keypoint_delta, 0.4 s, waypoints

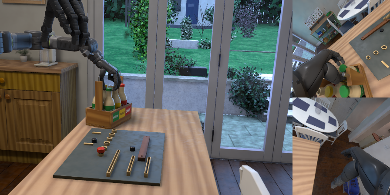R -170 33 662, 0 100 0, 85 0 -53, 96, tips 15 -12 123, 21 106 124, 4 106 125, -13 107 122, -28 104 102. L -166 302 1481, 2 100 -2, -99 2 12, 30, tips 14 -24 124, 26 -67 125, 4 -72 125, -10 -42 57, -22 -41 51. Base. Camera 494, 1 23 97, 100 -4 0

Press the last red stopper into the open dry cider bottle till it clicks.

R500500499500499501500500501t500500500 L500484500492500501508500499t501504500i498494500m502498500r500501507l502503506 B500500500
